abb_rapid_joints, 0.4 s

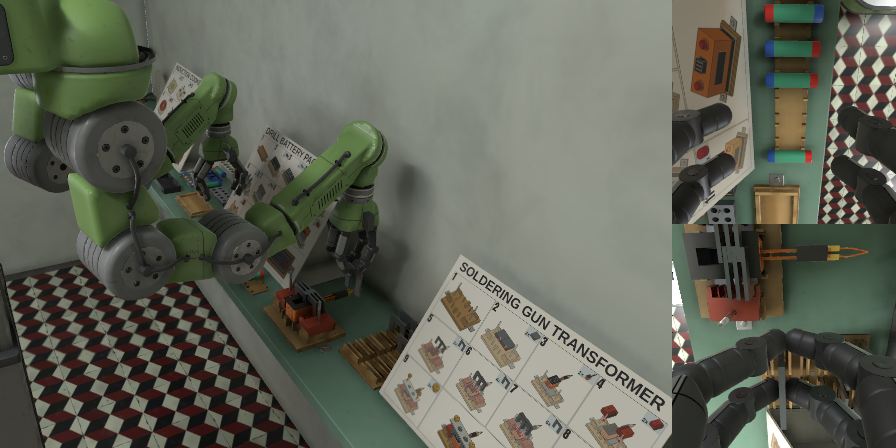R joints -12 3 59 55 107 163 118, 530 -102 172, -2 0 -100, 100 0 -2, 0, tips 18 -5 146, 18 8 146, -18 7 146, -18 -10 147. L joints 25 -15 67 66 107 163 81, 443 369 154, 0 0 -100, -100 1 0, 66, tips 18 41 146, 18 -41 146, -18 -41 146, -18 41 147. Torso joints 747. Base. Camera -44 -915 787, 49 74 -47, 85 -52 6
T_ROB_R: MoveAbsJ [-11.8,2.8,59.2,55.0,106.8,163.4,118.2], vmax, fine, tool0;
T_ROB_R: g_MoveTo 0.0;
T_ROB_R: Set_thumb [18.4,-4.7,146.0];
T_ROB_R: Set_index [18.4,8.1,145.8];
T_ROB_R: Set_middle [-18.4,6.6,146.4];
T_ROB_R: Set_ring [-18.4,-9.8,146.6];
T_ROB_L: MoveAbsJ [25.3,-14.9,66.7,66.2,106.9,162.7,81.0], vmax, fine, tool0;
T_ROB_L: g_MoveTo 65.7;
T_ROB_L: Set_thumb [18.4,41.0,146.4];
T_ROB_L: Set_index [18.4,-40.7,146.3];
T_ROB_L: Set_middle [-18.4,-40.9,146.3];
T_ROB_L: Set_ring [-18.4,40.9,146.7];
Set_torso [747.2];
Set_base [0.0,0.0,0.0];

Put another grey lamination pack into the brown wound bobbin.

T_ROB_R: MoveAbsJ [-21.9,-8.3,61.2,65.5,105.3,164.6,127.1], vmax, fine, tool0;
T_ROB_R: Set_thumb [18.4,-2.2,144.3];
T_ROB_R: Set_index [18.4,3.8,144.2];
T_ROB_R: Set_middle [-18.4,1.4,144.3];
T_ROB_R: Set_ring [-18.4,-4.1,144.1];
T_ROB_L: MoveAbsJ [25.3,-14.8,66.6,66.2,106.9,162.6,81.1], vmax, fine, tool0;
T_ROB_L: g_MoveTo 66.5;
T_ROB_L: Set_thumb [18.4,41.0,146.3];
T_ROB_L: Set_index [18.4,-41.4,146.3];
T_ROB_L: Set_middle [-18.4,-41.3,146.3];
T_ROB_L: Set_ring [-18.4,41.3,146.8];
